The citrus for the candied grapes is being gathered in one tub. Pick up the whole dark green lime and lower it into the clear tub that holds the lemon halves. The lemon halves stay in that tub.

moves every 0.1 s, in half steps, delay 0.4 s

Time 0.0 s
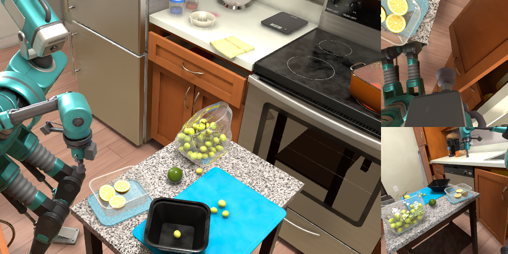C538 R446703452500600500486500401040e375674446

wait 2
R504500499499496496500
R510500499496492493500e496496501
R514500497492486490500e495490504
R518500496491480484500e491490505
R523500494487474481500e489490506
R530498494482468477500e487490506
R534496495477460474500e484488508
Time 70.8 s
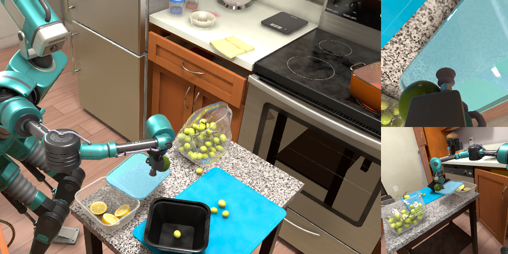C538 R488744493492600498410492457000e430696460

R456502468500466500500
R458500468501464502500
R458500468499464503500
R456502468499464503500
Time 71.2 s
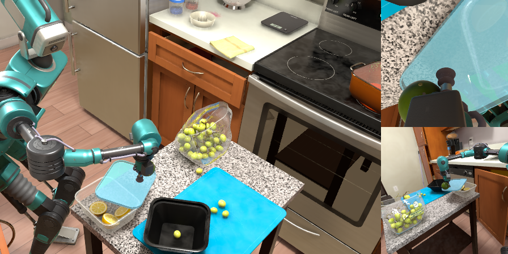C538 R479744486493600495425492434000e421696453

R455502466501464502500
R455502466501466502500
R458500468499466503500
R461500471498468501500
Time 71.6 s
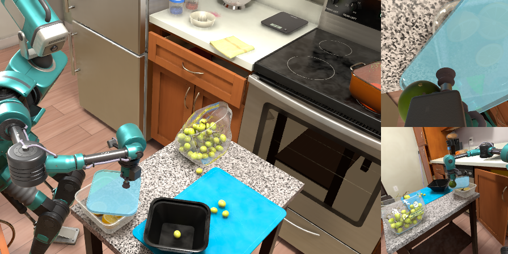C538 R469745479493600493447491416000e411697448

R465500476500474500500
R472500480501478502500
R478500484501482502500
R485500488500490500500
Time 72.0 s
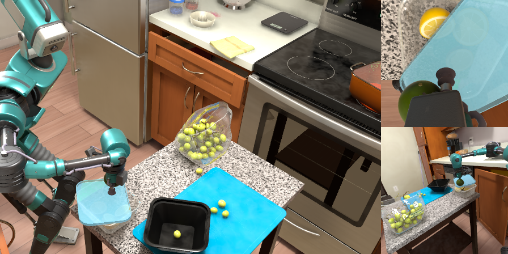C538 R458745471495599491473490404000e399698444

R491500492500494500500
R497500497
hold
hold
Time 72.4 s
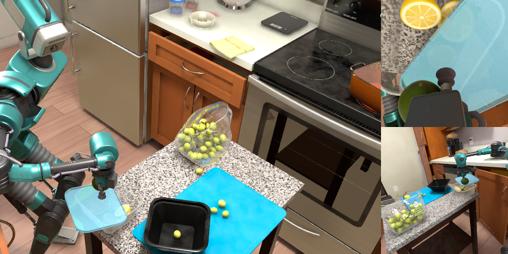C538 R454745468495599491483490402000e393699442

R500500500498500501500
R500502500494500502500
R501504502489500506500
R501506502485500507500
R501508504480500509500e532490506
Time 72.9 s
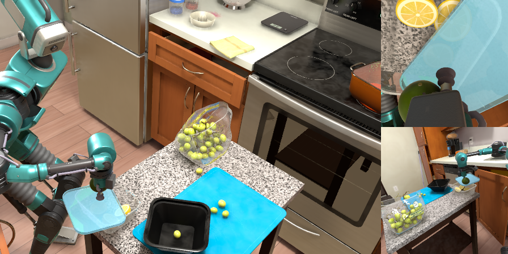C538 R454745468495599490484490402000e392699442

R501508504477500512500e542488511
R504508505471500514500e549490515
R505508509467500515500e557494519
R504510511467500515500e561492524
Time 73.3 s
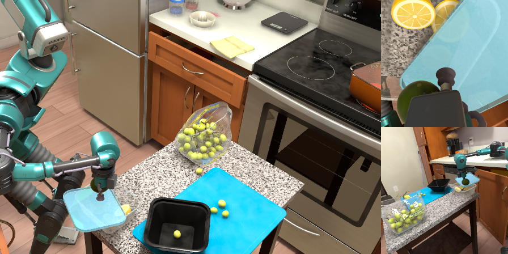C538 R454747468490597479485478404000e397698443

R504510513467500515500e563488530
R506508513467500515500e564484535
R506508511467500515500e564482540
R503508508469500515500e556480541
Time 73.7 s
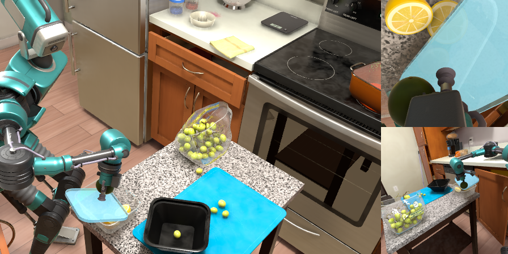C538 R455749470478586455490452413000e409696447

R501504504472500511500e546478537
R499498496476500510500
R494494489480500509500e521490520
R493492485485500507500e510488511
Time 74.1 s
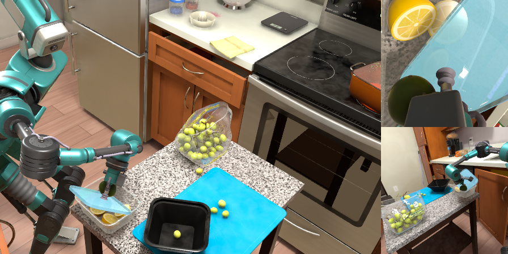C538 R456751472470572437496433426000e423692455

R494490487489500506500
R494488487493500504500
R494486487495500504500e496486499
R494486489494500502500e496480501
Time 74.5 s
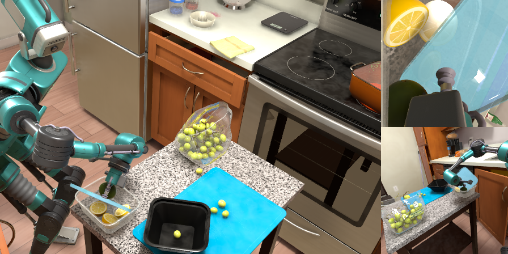C538 R455750470465558426501422438000e428689459

R495488491496500501500e499484504
Re498494501
R499498498
R500500500498500501500
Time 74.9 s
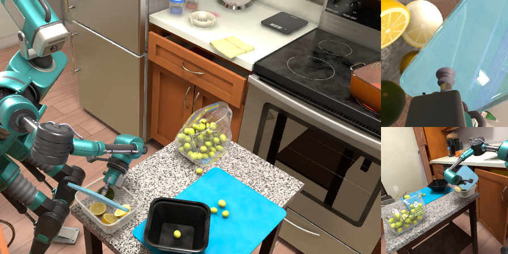C538 R453747467464554424503419441000e427687460

hold
hold
R499484498508500497500
R501466497516502492500
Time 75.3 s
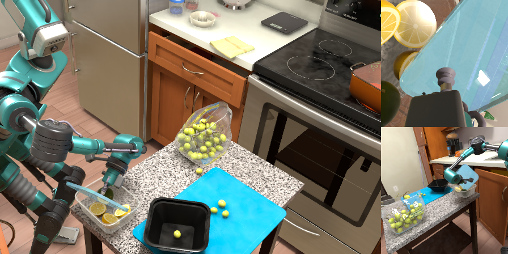C538 R453746467463553423504419442000e427686460

R505448503525506485500
R514440510529512480500
R530462526523528475500
R547492541516542473500
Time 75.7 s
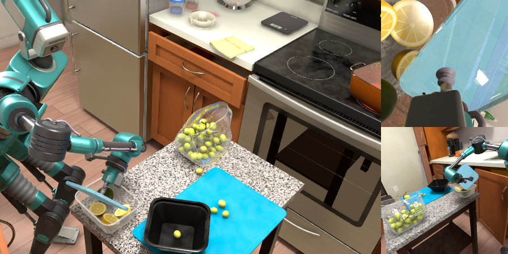C538 R453743466465558427501422437000e424684458

R554508549513546475500
R552510550510548473500
R552510548510548473500
R551512546512546473500e526506521
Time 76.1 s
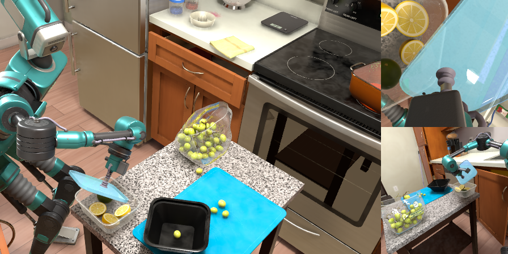C538 R460735472464576445474436428000e421682457

R549512545512548473500
R549508545512548473500
R549510547512548473500
R549510547510548473500
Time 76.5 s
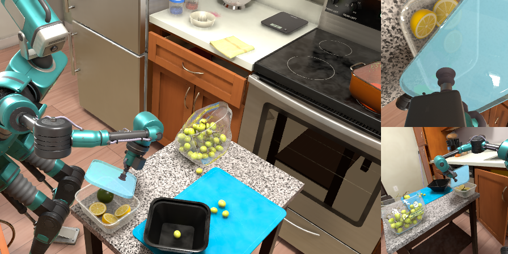C538 R471737482464587465438450439000e429684462

R551510546510546473500
R552510548512546473500
R552512550512548473500
R551518546510546473500
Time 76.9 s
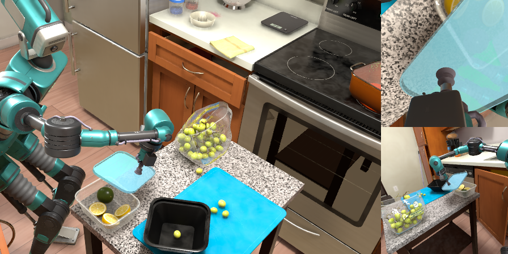C538 R484740494475596486409472468000e434687466

R536544532508532479500
R518572517503518484500e507526502
R506584504501508489500e501528497
R500582500500502494500
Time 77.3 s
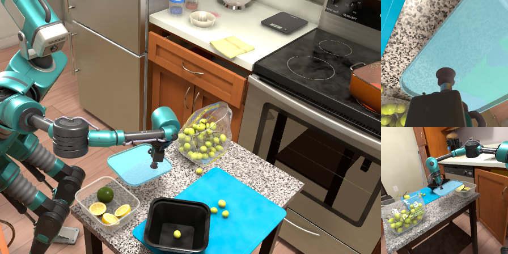C538 R494742503490600499401490497000e438690469

R497564497499498496500
R497544499
R499528498499500498500
R500516500
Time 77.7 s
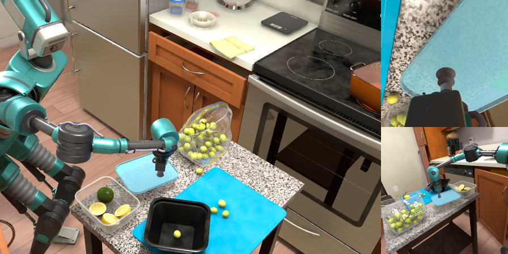C538 R497759505499600501400499506000e439697470

R500508500
hold
hold
hold
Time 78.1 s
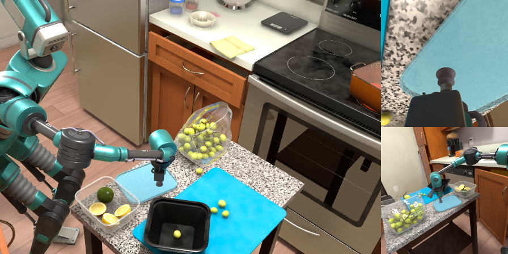C538 R496766505500600500400500505000e439700470

R500498500500500500530
hold
hold
hold
hold
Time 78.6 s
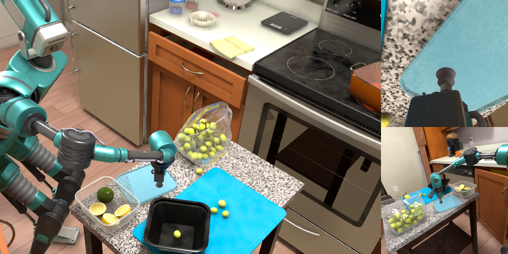C538 R496767505500600500400500505000e439700470

hold
R497494499
R497480499
R491458492
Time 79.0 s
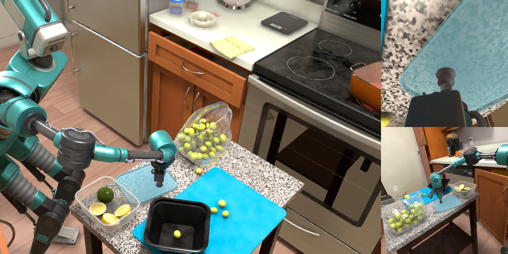C538 R496766505500600500400500505040e439700470

R482434483
R470420472
R461420465
R449436454
R437462443e432480447
